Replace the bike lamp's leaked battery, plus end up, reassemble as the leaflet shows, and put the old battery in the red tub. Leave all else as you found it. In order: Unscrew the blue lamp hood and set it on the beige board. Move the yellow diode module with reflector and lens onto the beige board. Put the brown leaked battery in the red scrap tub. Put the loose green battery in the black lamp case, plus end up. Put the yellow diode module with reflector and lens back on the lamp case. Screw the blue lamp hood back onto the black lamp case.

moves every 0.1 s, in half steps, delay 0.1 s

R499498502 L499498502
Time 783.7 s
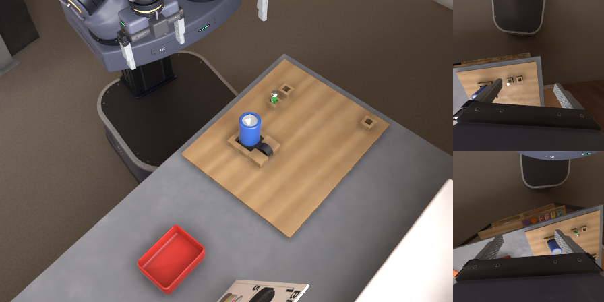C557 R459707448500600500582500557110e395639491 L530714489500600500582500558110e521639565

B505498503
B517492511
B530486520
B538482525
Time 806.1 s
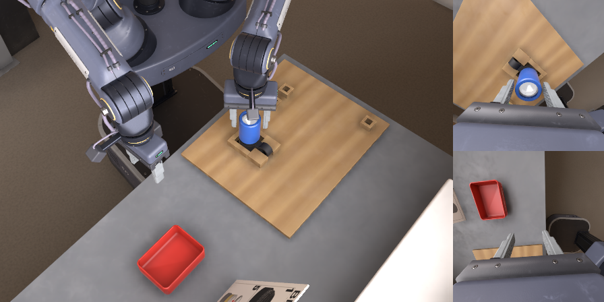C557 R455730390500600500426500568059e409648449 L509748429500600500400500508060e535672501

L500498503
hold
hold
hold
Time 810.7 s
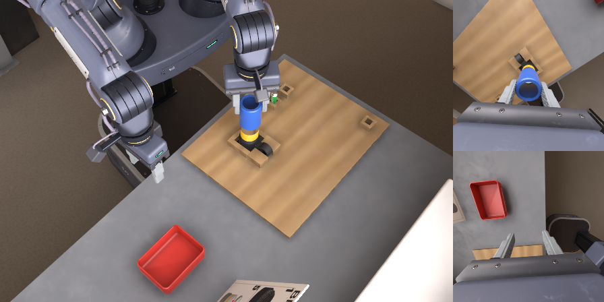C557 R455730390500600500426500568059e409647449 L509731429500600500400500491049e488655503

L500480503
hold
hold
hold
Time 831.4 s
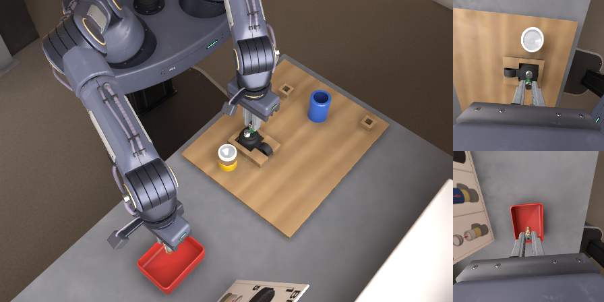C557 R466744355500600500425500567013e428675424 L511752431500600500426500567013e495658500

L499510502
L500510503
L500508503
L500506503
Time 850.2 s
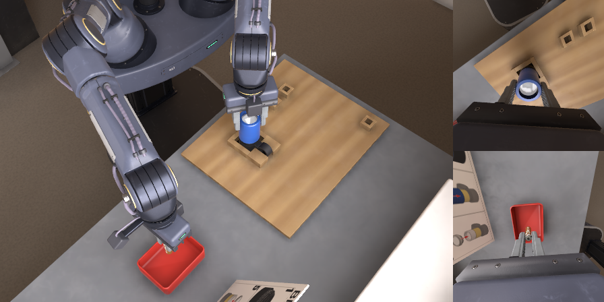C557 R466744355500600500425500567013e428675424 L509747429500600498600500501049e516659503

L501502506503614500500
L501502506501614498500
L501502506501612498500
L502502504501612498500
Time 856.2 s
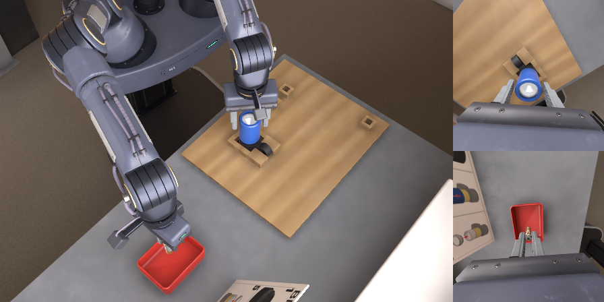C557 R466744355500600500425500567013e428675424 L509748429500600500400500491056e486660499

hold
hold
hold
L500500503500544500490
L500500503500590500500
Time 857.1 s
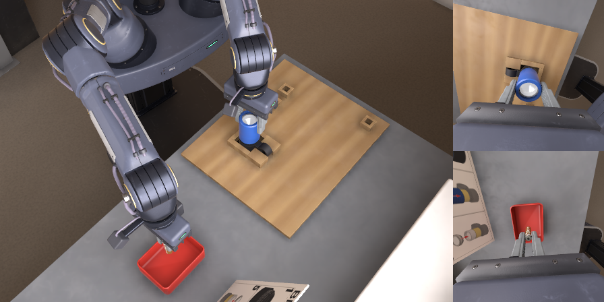C557 R466744355500600500425500567013e428675424 L509748429501600500432500573049e494658500

L499500502500612500500
L499500504500612503500
L499500504500614503500
L499500504502612501500
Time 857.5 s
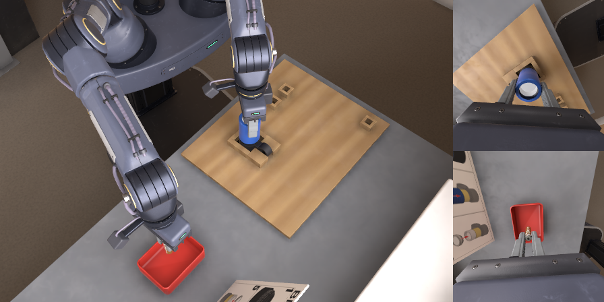C557 R466744355500600500425500567013e428675424 L509748429500600499506501600049e502657501

L497500503500612500500
L499500504500614500500
L499500504502612501500
L499500504502610501500
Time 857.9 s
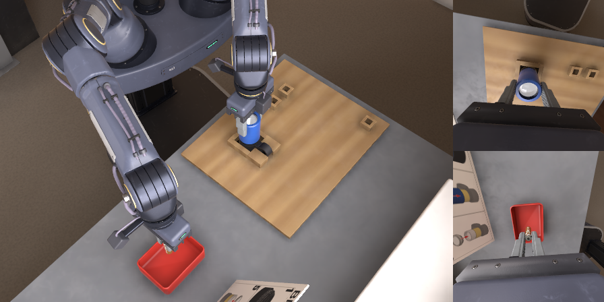C557 R466744355500600500425500567013e428675424 L509748429501600499576500565049e508658502

L499500504502612501500
L499500504502614501500
L499500504502614501500
L499500504500610500500
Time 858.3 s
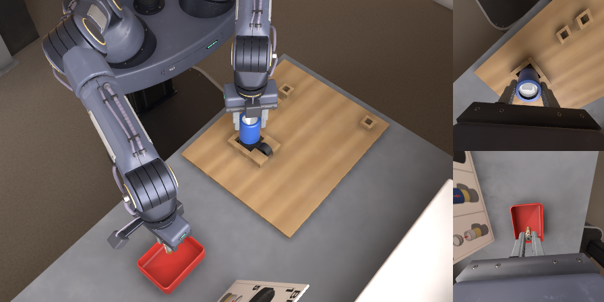C557 R466744355500600500425500567013e428675424 L509748429500600499599500490049e515660502

L499500504500610500500
L501500506503610500500
L502500504503612500500
L502500504502612501500
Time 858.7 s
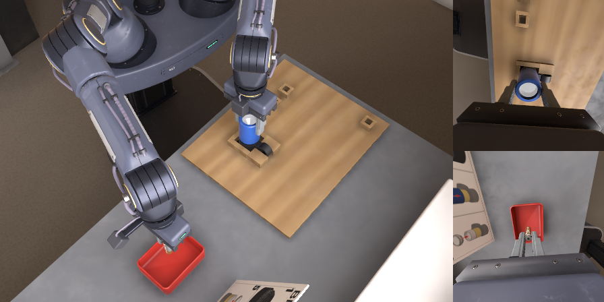C557 R466744355500600500425500567013e428675424 L509749429500600500562500421049e521662502

L502500504500612500500
L502500504500614500500
L500500503500612500500
L500500503500612500500
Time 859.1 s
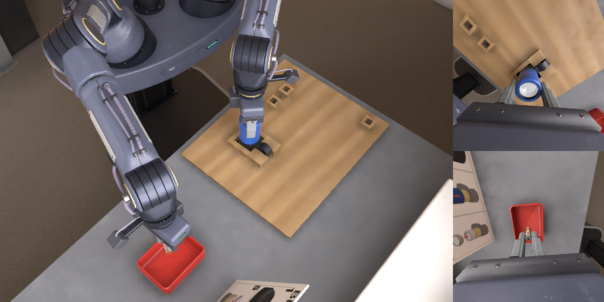C557 R466744355500600500425500567013e428675424 L509749429500600500486500401049e527665502

L500500503500612500500
L500500503500614500500
L500500503500614500500
L500500503500612500500
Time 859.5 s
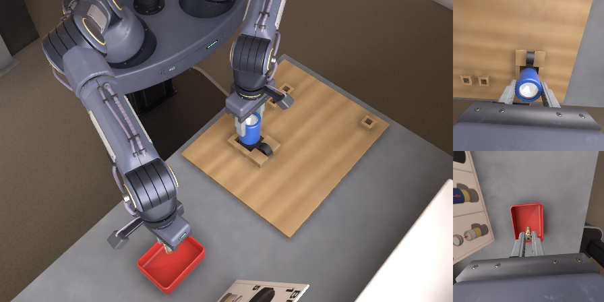C557 R466744355500600500425500567013e428675424 L509749429500600500419500442049e532669502

L500500503500612500500
L500500503500606500515e524526496
L500500503500568500511
L500500503500528500500
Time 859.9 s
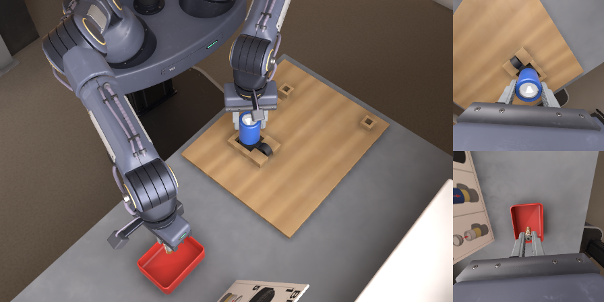C557 R466744355500600500425500567013e428675424 L509749429500600500400500506056e536673501

hold
L499498502500492500500
L500498503500454500500
L500498503499416502500
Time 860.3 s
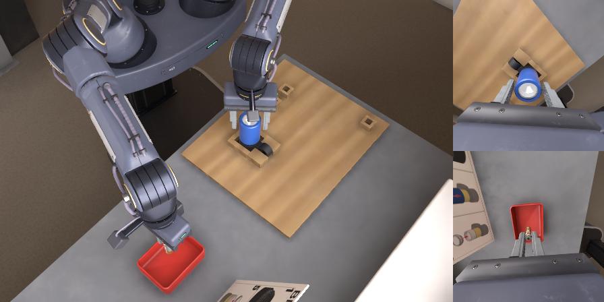C557 R466744355500600500425500567013e428675424 L509749429500600500400500497060e535672501

L500498503499392502500
L500498503500390500500
L500498503500390500500
L500498503500388500500
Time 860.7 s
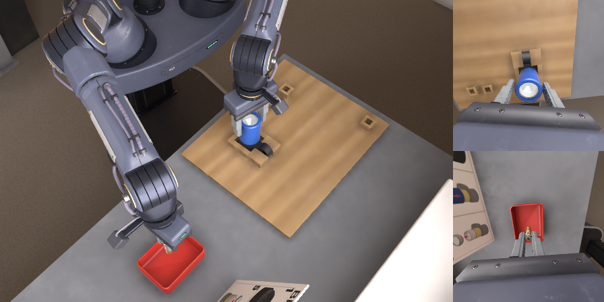C557 R466744355500600500425500567013e428675424 L509749429500600500431500428060e531668502

L500498503500388500500
L499498502500390500500
L500498503500388500500
L500498503500390500500
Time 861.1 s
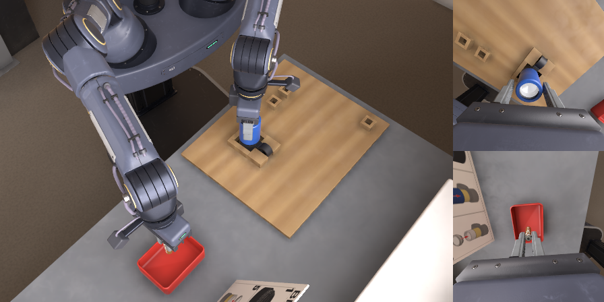C557 R466744355500600500425500567013e428675424 L509749430500600500505500400060e526665502

L500498503500392500500
L500498503500388500500
L500498503500388500500
L499498502500388500500
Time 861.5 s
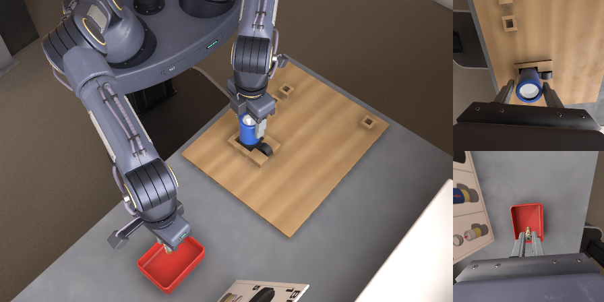C557 R466744355500600500425500567013e428675424 L509749430500600500574500433060e520662502

L500498503500388500500
L500498503500390500500
L500498503500390500500
L499498502500388500500
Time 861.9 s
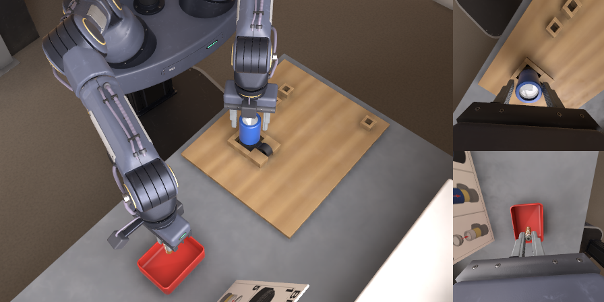C557 R466744355500600500425500567013e428675424 L509749430500600500600500507060e514659502

L500500503500390500500
L500500503498388499500
L500498503498390499500
L500498503500390500500
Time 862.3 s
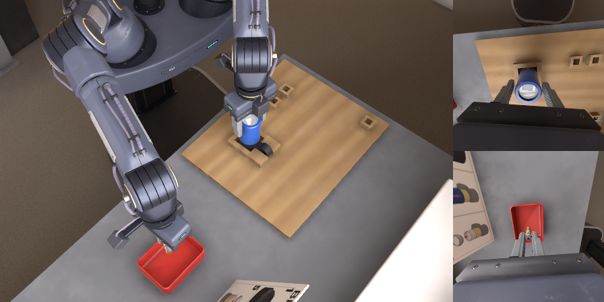C557 R466744355500600500425500567013e428675424 L509749430501600500564500577060e507658501

L500498503499390502500
L500498503500390500500
L500498503500388500500
L500500503500392500500
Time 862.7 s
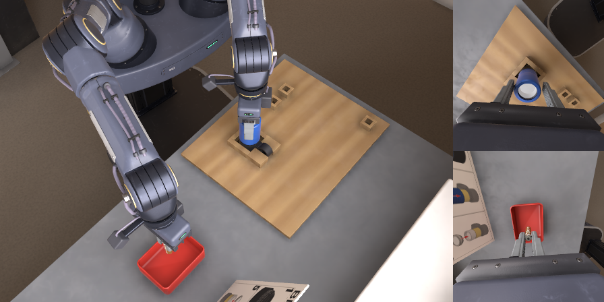C557 R466744355500600500425500567013e428675424 L509749430500600500491500600060e500658501

L500500503498388499500
L500498503500390500500
L499498502499390502500
L502498501500390500500
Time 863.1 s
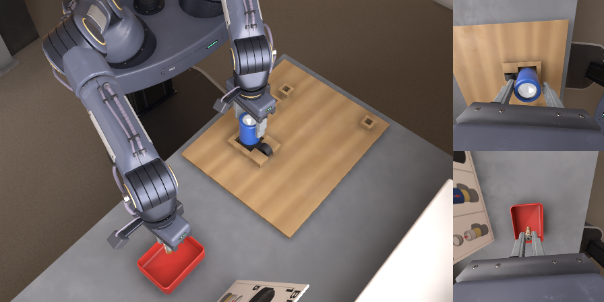C557 R466744355500600500425500567013e428675424 L509749429500600500423500563060e493658500

L500498503500388500500
L500498503500396500500
L500498503498434499500
L500500503498474499500
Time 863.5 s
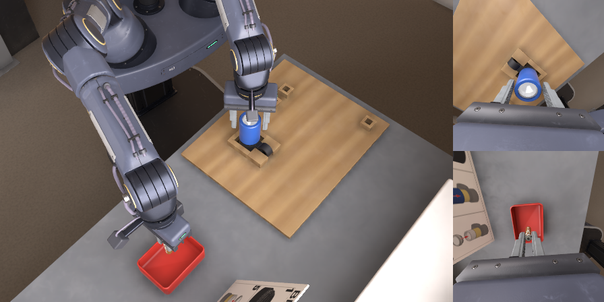C557 R466744355500600500425500567013e428675424 L509749429500600500400500500060e487660499

L500500503
L500500503500500500482
hold
L500498503
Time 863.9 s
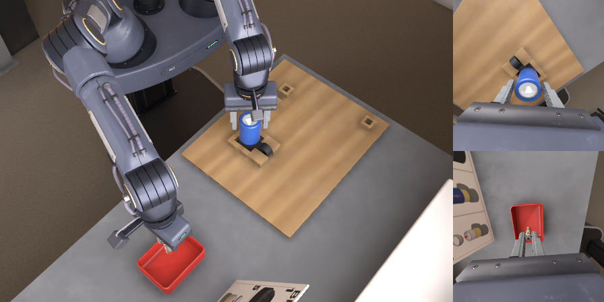C557 R466744355500600500425500567013e428675424 L509749429500600500400500498057e486660499

hold
hold
hold
hold
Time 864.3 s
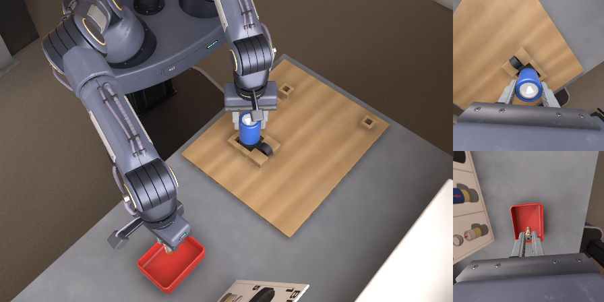C557 R466744355500600500425500567013e428675424 L509749429500600500400500498049e487660499

L500498503500500500490
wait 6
L500498503500544500500
L500498503500590500500
L500498503500610500500
L500498503500612500500
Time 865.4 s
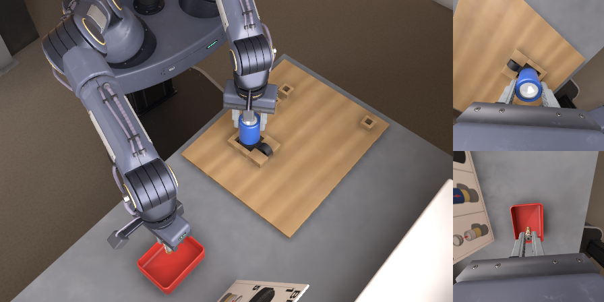C557 R466744355500600500425500567013e428675424 L509749430500600500407500537049e491659499

L500498503500610500500
L499498502500610500500
L499498502500610500500
L499498502499612502500
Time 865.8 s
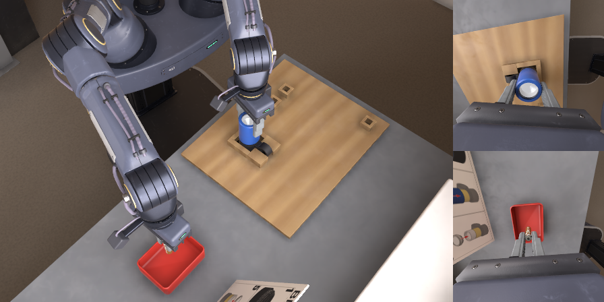C557 R466744355500600500425500567013e428675424 L509749430501600500453500588049e496658500

L499498502500612503500
L499498502500610503500
L497498503500612500500
L499498504500610500500
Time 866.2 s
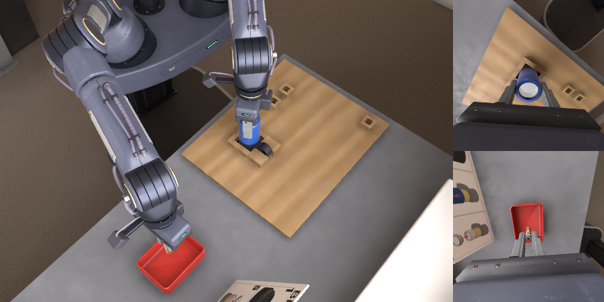C557 R466744355500600500425500567013e428675424 L509749429500600500539500592049e505658501

L499498504502612501500
L500500503502610501500
L500500503502608501500
L499498504500612500500
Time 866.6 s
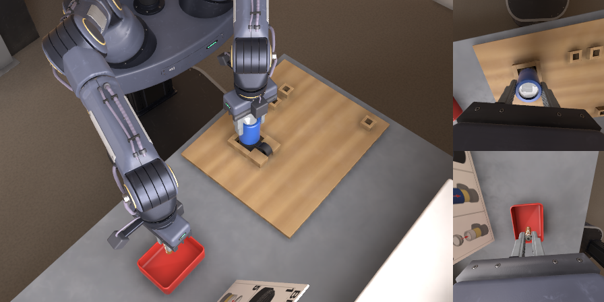C557 R466744355500600500425500567013e428675424 L509749429501600500593499536049e512659502

L499498504500610500500
L499498504502612501500
L500500503502608501500
L499500504502608501500
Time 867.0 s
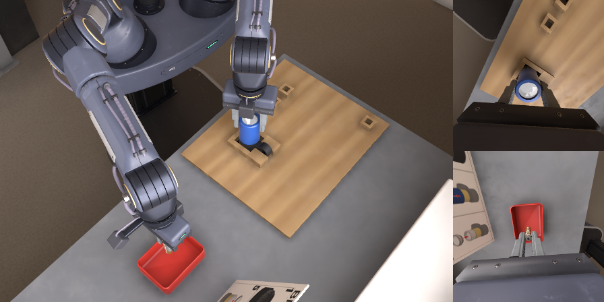C557 R466744355500600500425500567013e428675424 L509749429501600500591499459049e518661502

L499498504502612501500
L499498504502612501500
L499498504502614501500
L499498504502612501500
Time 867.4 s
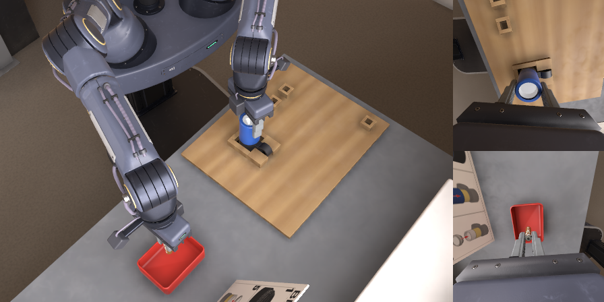C557 R466744355500600500425500567013e428675424 L509750429501600500534499406049e524664502

L499498504502610501500
L499498504502610501500
L501498506500610500500
L502498504500606500500
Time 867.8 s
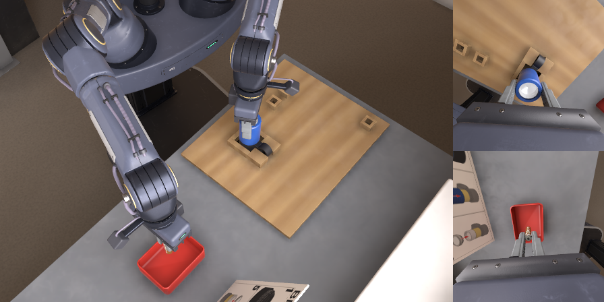C557 R466744355500600500425500567013e428675424 L509750429500600500457500410049e530667502

L500498503500568500500
hold
L500498503
hold
